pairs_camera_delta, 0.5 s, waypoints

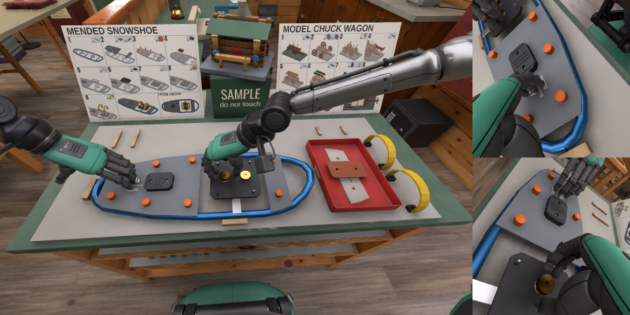R -31 43 478, 0 63 78, -99 -9 7, 31, tips 15 24 125, 24 70 125, 7 70 125, -10 40 66, -21 40 59. L -344 67 459, -24 62 75, -97 -10 -23, 96, tips 15 29 114, 21 -122 114, 4 -123 115, -13 -123 111, -29 -119 90. Base. Head -3 43. Camera 1278, 1 -63 -78

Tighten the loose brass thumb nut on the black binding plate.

R: position x=+0 y=+1 z=+1 rotation rx=+0.1 ry=-33.7 rz=-40.9 grip=-1 thumb thumb_x=+0 thumb_y=+0 thumb_z=+0 middle middle_x=+0 middle_y=+0 middle_z=+0 ring ring_x=+0 ring_y=+0 ring_z=+0 little little_x=+0 little_y=+0 little_z=+0 | L: position x=-2 y=+5 z=+4 rotation rx=-0.9 ry=-1.6 rz=+1.3 thumb thumb_x=+1 thumb_y=+0 thumb_z=+0 index index_x=+0 index_y=+0 index_z=+0 middle middle_x=-1 middle_y=+3 middle_z=+2 ring ring_x=+0 ring_y=+0 ring_z=+0 little little_x=+0 little_y=+0 little_z=+0 | base forward=+0 left=+0 turn_left=+0.0
